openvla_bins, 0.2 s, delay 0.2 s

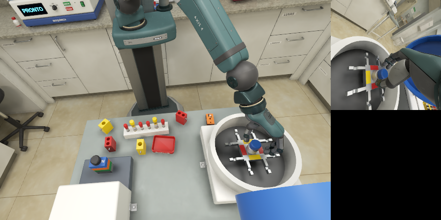R 291 108 521, -2 75 66, 78 43 -46, 47, tips 15 14 124, 24 76 125, 6 75 125. Base. Camera 669, -8 -59 -80

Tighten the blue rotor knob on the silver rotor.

128 127 129 123 120 125 87 128 132 128 128 124 128 128 125 128 128 128 128
